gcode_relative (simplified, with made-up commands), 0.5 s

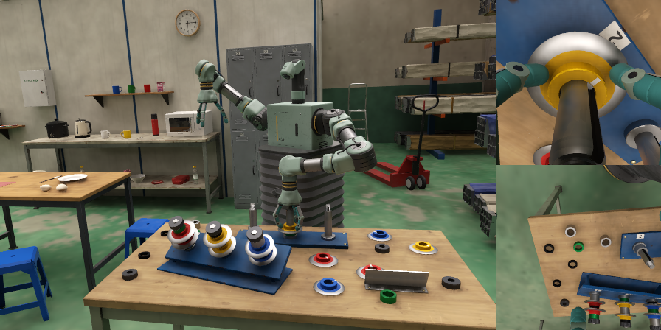R 373 -257 463, 0 0 -100, 0 100 0, 142, tips 0 -82 147, 71 41 147, -71 41 147. L 377 225 70, 0 0 -100, -92 -38 0, 60, tips 0 39 146, 33 -19 146, -32 -18 146. Base. Camera 1517 1170 647, -68 -70 -21, -71 70 -5

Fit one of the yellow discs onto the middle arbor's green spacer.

T1 G91 G1 X0.3 Y0.3 Z0.0
T2 G91 G1 X-0.1 Y0.2 Z37.6 A0.0 B0.0 C6.7 S70.8
T2 M100 (thumb) 0.0 1.1 -0.2
T2 M100 (index) 0.9 -1.2 0.8
T2 M100 (middle) -1.9 -1.2 0.1
